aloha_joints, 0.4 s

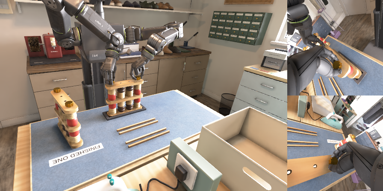R joints 133 12 -129 122 93 -73 141, 429 -73 211, -5 5 -100, 72 -69 -7, 20, tips 13 22 104, 20 54 105, 5 55 106, -8 35 48, -18 35 43. L joints 105 43 -106 110 122 -58 -48, 428 77 211, 2 8 -100, 24 97 8, 20, tips 13 -23 104, 20 -57 105, 5 -55 105, -8 -35 47, -18 -34 43. Torso joints 797. Base. Camera 1161 -347 526, -75 48 -45, 51 86 5
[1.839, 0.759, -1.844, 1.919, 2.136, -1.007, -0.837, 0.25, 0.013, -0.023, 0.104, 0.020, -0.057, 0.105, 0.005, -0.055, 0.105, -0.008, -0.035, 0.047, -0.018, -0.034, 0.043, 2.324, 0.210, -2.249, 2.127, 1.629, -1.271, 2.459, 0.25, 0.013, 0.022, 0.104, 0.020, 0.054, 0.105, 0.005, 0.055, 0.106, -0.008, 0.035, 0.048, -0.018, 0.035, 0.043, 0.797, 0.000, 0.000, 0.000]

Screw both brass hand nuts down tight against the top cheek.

[1.854, 0.518, -1.899, 1.654, 2.380, -1.431, -1.723, 0.06, 0.014, -0.038, 0.100, 0.019, -0.049, 0.103, 0.005, -0.049, 0.103, -0.008, -0.034, 0.048, -0.018, -0.034, 0.043, 2.348, -0.010, -2.380, 1.820, 2.222, -1.375, 2.875, 0.06, 0.013, 0.036, 0.101, 0.019, 0.049, 0.103, 0.005, 0.046, 0.102, -0.008, 0.036, 0.047, -0.018, 0.034, 0.043, 0.798, 0.000, 0.000, 0.000]
